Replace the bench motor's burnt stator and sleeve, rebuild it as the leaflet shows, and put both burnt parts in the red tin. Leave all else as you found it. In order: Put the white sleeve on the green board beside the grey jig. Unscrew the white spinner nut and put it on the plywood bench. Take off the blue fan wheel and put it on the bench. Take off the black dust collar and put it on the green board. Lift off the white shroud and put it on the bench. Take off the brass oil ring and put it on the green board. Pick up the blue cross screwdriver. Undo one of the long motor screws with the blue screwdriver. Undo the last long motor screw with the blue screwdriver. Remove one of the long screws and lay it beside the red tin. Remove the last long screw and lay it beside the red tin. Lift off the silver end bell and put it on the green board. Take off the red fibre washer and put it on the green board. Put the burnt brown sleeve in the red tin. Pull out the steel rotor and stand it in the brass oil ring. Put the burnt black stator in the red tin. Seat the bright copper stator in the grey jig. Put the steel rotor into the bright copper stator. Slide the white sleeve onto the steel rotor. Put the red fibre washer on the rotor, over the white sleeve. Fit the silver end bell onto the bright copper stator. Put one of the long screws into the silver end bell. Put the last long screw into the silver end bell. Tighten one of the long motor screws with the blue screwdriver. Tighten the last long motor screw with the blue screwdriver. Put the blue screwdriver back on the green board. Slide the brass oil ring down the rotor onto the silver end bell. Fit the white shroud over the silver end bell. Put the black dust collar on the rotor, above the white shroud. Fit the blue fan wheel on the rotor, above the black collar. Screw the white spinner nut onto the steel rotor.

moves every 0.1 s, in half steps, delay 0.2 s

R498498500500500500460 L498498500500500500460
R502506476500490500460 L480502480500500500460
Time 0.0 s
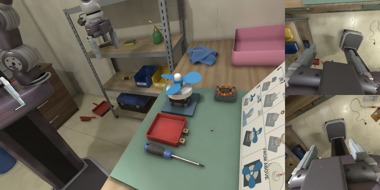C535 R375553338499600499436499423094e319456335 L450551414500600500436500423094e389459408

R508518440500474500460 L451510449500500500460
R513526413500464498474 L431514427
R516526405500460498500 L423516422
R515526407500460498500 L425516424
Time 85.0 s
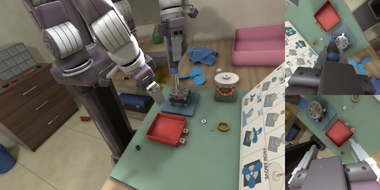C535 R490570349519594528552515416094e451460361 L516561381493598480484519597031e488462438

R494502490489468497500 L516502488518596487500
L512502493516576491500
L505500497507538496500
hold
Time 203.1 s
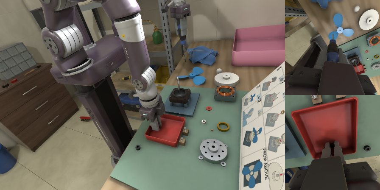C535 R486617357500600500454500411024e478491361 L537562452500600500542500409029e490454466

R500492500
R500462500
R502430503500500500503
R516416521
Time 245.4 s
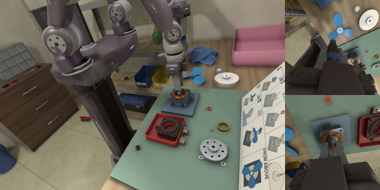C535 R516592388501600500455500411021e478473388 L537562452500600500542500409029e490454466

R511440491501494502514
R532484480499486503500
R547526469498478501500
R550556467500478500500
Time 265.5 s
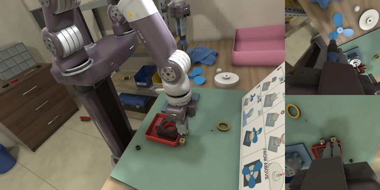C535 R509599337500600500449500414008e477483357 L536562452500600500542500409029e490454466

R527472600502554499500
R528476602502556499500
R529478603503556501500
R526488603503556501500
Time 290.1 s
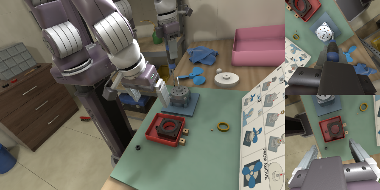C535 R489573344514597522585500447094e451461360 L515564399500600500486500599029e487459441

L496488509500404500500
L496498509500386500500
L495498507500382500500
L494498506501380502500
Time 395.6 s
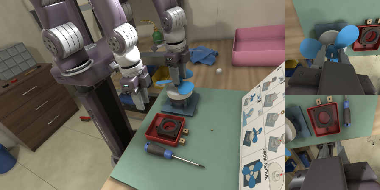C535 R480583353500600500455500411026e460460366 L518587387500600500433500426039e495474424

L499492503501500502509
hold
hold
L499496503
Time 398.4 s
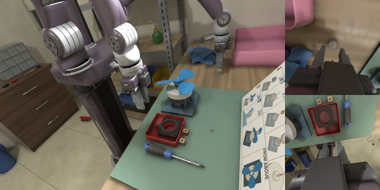C535 R480583354500600500455500411026e460460366 L581610443499600500455499411042e536501455

hold
hold
L499498498
hold
hold
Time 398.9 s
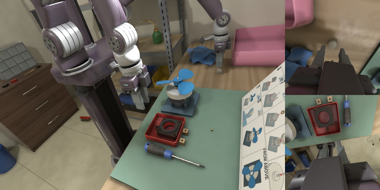C535 R480583354500600500455500411026e460460366 L581610443500600500455500411042e536501455

hold
L497532499
L497562499
L498558501
L498532501
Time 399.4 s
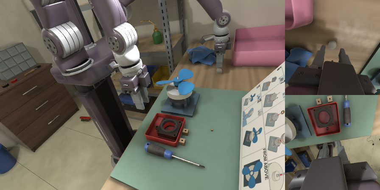C535 R479583354500600500455500411026e460460366 L581613442500600500455500411042e536503454

L498512501
L496504500
hold
hold
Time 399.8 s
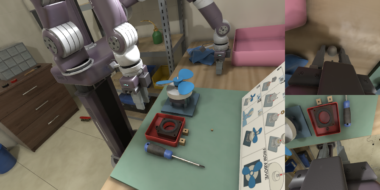C535 R480583354500600500455500411026e460460366 L581622442500600500455500411042e538510454

L500498500502500499460
L498498501502500499460
L498498501500500500463
hold
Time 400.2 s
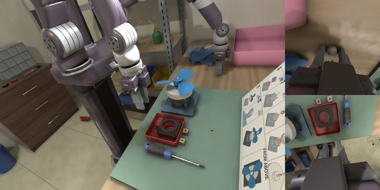C535 R480583354500600500455500411026e460460366 L581622442500600500455500411037e538510454

hold
hold
R507498505506484490474 L497478499
R518498508512468481500 L497458499
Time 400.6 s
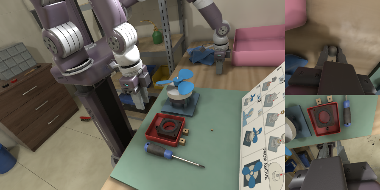C535 R480583354500600500455500411026e460460366 L581622442500600500455500411027e538510454

R523498508516460475500 L497448499
R527498512518452467500 L497440502
R534496515518442458500 L496430500500498500500
R538494518515438450500 L477430483501478502500
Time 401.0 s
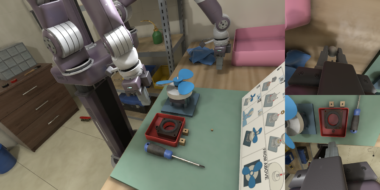C535 R484583355512599511477513404000e456461365 L581614442500600500455500411027e536504454

R539492517512440445500e472544486 L453436462501454502500
R538492515509442442500 L435444445501434502500
R537492513505444440500 L426454438499424503500
R536490514500448436500e502544467 L422456436498422501500
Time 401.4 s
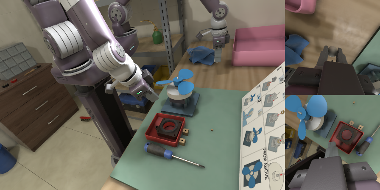C535 R493582360539585534532522408000e447472363 L573599436501600501482501402027e528489451

R535490517498454435500 L418460436498420501500
R522494511498470455500 L421460437499420503500
R507496505500488479500 L420460435499420503500
L420458435499420503500
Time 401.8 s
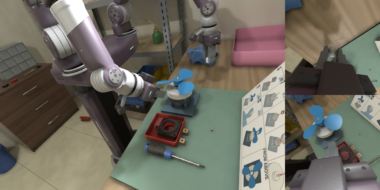C535 R499581362556567549564503423000e447479358 L559591424501600500532500405027e520480445

R498498504499500498500 L421460437499420503500
L421462437498418501500
L420466435500418500500
L419472433500416500500
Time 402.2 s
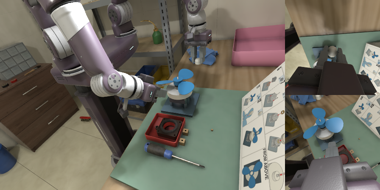C535 R500581362558564550566500425000e447482357 L543582410500600500579500439027e509472439

L418478432498414501500
L416482433498414501500
L417482434499418503500
L442488455498444501500
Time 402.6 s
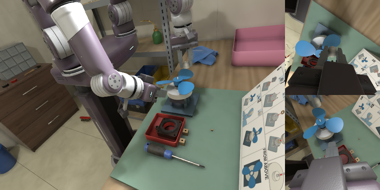C535 R500581362558564550566500425000e447482357 L526577396501600501600499495027e498468433

L474494483498474501500
hold
L501500502
hold
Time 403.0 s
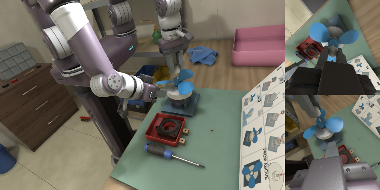C535 R500581362558564550566500425000e447482357 L516575388500600500596500528027e491467429

hold
hold
R500496504
hold
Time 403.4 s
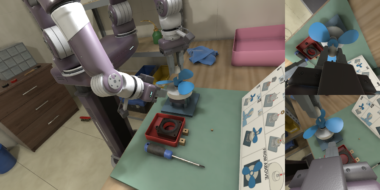C535 R500581362558564550566500425000e447482357 L517575388500600500596500528027e491467429

L499498503
hold
hold
R514518517 L499512503
R532538532 L500524504
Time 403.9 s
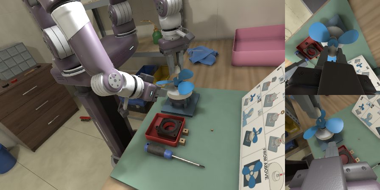C535 R500581363558564550566500425000e447481357 L517575388500600500596500528027e491467429

R541546539 L500522504
R539540536 L499512503
R527530528 L499508503
R515518519 L498508504
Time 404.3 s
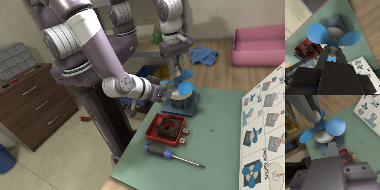C535 R506587367558564551566500425000e452487358 L517579388500600500596500528027e492469427

R506508510 L498510504
L498512501
R499498503500500500500 L498512501
L499512503
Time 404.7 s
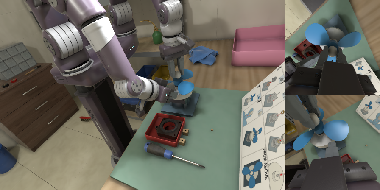C535 R510592371558564550566500425000e456491359 L517581388500600500596500528027e493471427

hold
hold
hold
hold
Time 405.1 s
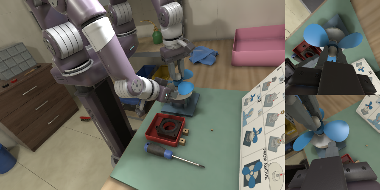C535 R510592372558564550566500425000e456491359 L517583388500600500596500528027e493472426

hold
L499504503500548500500
L499504503500598500500
L498504504500618500500
L498504504500622500500
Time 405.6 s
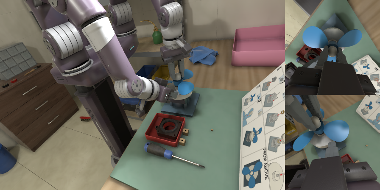C535 R510592372558564550566500425000e456491359 L517583388500600500600500506027e494472426

L498504504500622500500
L497504502500624500500
R498498501 L497504502500622500500
L498504504501622502500
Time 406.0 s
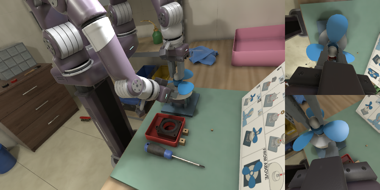C535 R510592372558564550566500425000e456491359 L517583388500600500568500427027e493472426

L498504504501624502500
L498504504500624500500
L496504505500622500500
L498504504501620502500
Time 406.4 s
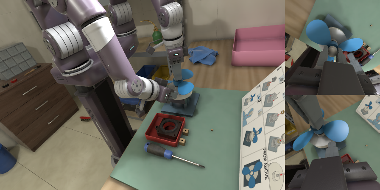C535 R510592371558564550566500425000e456491359 L517583388500600500486500401027e493472426

L498504504501622502500
L496504505500622500500
L496504505500622500500
L498504504501624502500
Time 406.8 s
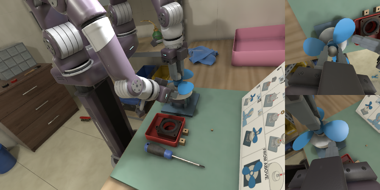C535 R510592371558564550566500425000e456491359 L517583388500600500415500447027e494472426

L498504504501622502500
L498504505500622500500
L497504506500622500500
L498504504500622500500
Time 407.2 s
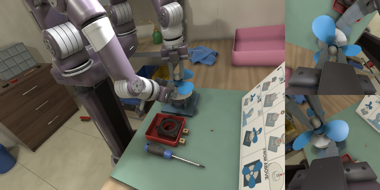C535 R510592371558564550566500425000e456491359 L517583388500600500406500533027e494472426

L498504504500622500500
L498504504500622500500
L498504504500622500500
L498504504500622500500
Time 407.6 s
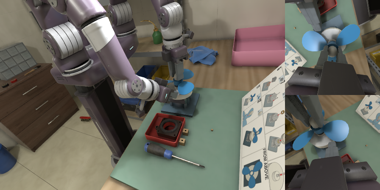C535 R510592371558564550566500425000e456491359 L517583388500600500466500594027e494472426

L498504504500622500500
L498504504500614500500
L499504503500574500500
hold
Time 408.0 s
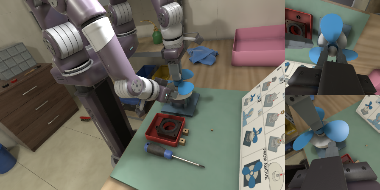C535 R510592371558564550566500425000e456491359 L517583388500600500551500586027e493472426

L499504503500506500500
hold
L498504504500500500510
hold
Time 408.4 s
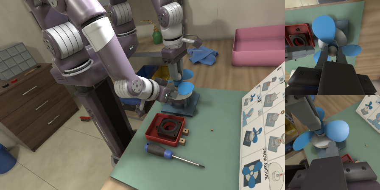C535 R510592372558564550566500425000e456491359 L517584388500600500569500573027e494472426

hold
hold
L499496503500492500500
L499496503500452500500
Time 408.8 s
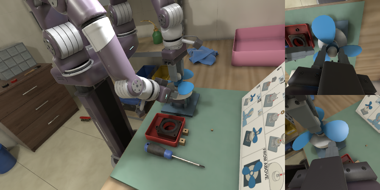C535 R510592371558564550566500425000e456491359 L517584388500600500568500573037e494472425

L499498503500406500500
L499500503500384500500
L499498503500378500500
L498498501499378498500
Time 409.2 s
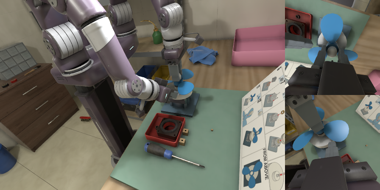C535 R510592371558564550566500425000e456491359 L517584388500600500530500595037e494472426

L498498501499378498500
L499498503500378500500
L499498503500378500500
L499498503500378500500
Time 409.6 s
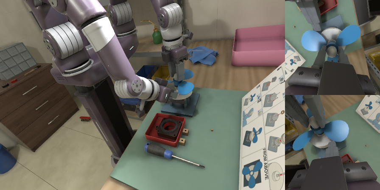C535 R510592371558564550566500425000e456491359 L517584388500600500436500576037e493472426

L498498501500380500500
L499498503500378500500
L499498503500378500500
L499498503500378500500
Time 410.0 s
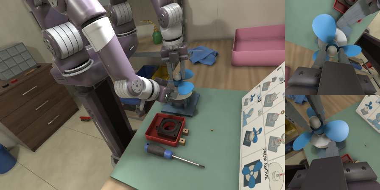C535 R510592371558564550566500425000e456491359 L517584388501600500400501498037e493472426

L498498501500380500500
L498498501500378500500
L499498503500378500500
L499498503500378500500
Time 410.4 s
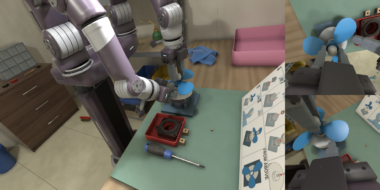C535 R510592371558564550566500425000e456491359 L517584388500600500430501428037e493472426

L499498503500378500500
L499498503500378500500
L498498501499380498500
L498498501499378498500
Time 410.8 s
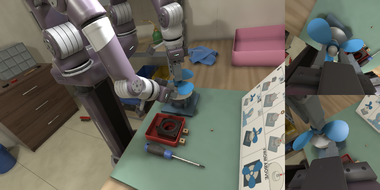C535 R510592371558564550566500425000e456491359 L517584388500600501513501401037e494472426

L498498504500388500463
L499498503500426500500
hold
hold
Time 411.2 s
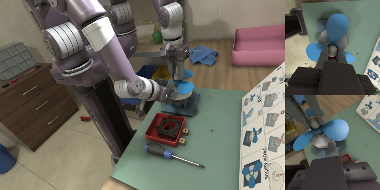C535 R510592371558564550566500425000e456491359 L517584388499600501582501442027e494472426

L499498503499510498500
L499498503500550500500
L499500503500594500500
L499500503498618501500
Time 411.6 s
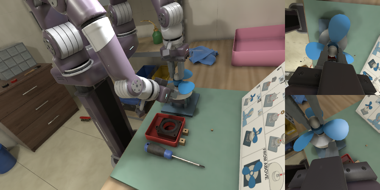C535 R510592371558564550566500425000e456491359 L517584388500600501581501441027e494472426

L499500503498622501500
L498500501498620501500
L498498501500620500500
L498498501500622500500
